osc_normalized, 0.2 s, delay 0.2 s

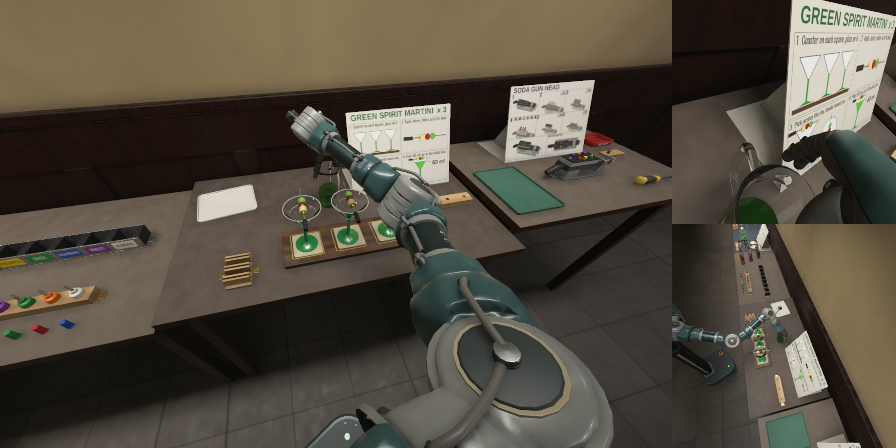R 683 -461 971, 18 2 -98, 8 -100 0, 96, tips 15 -10 123, 23 104 125, 6 105 125, -10 40 66, -21 39 59. Base. Head -38 46. Camera 118 -54 1419, 55 -42 -72, -61 -79 0

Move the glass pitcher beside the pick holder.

[0.000, 0.000, 0.000, 0.000, 0.000, 0.000, -0.59, 0.001, 0.039, 0.001, 0.000, -0.030, -0.002, 0.000, -0.033, 0.000, 0.000, 0.000, 0.000, 0.000, 0.000, 0.000, 0.000, 0.000, 0.000, 0.000, 0.000]
